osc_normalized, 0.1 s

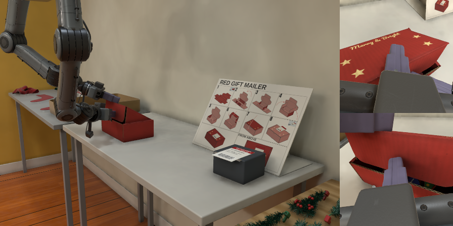R 283 -19 108, 84 51 -21, 52 -85 0, 0. L 321 12 164, 76 -54 -37, -58 -81 0, 0. Base. Camera -269 -1239 392, 57 80 -21, 82 -58 0

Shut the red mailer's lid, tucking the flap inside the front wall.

[-0.027, -0.006, 0.002, 0.000, 0.000, 0.000, 0.99, -0.017, 0.000, -0.029, 0.000, 0.000, 0.000, 1.00, 0.000, 0.000, 0.000]
